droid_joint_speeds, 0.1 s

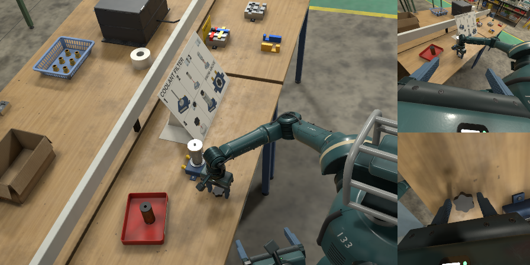R joints 46 54 -52 95 -114 93 -34, 461 -329 19, -1 0 -100, 91 -41 -1, 60. L joints 68 39 -13 134 -78 85 15, 318 82 435, 28 -85 -44, -96 -29 -3, 110. Torso joints 424. Base. Camera 355 577 1390, 11 -66 -75, -99 -6 -9

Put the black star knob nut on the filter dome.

[0.00, 0.00, 0.00, 0.00, 0.00, 0.00, 0.00, 0.73, 0.00, 0.00, 0.00, 0.00, 0.00, 0.00, 0.00, 0.00, 0.000, 0.000, 0.000, 0.00]
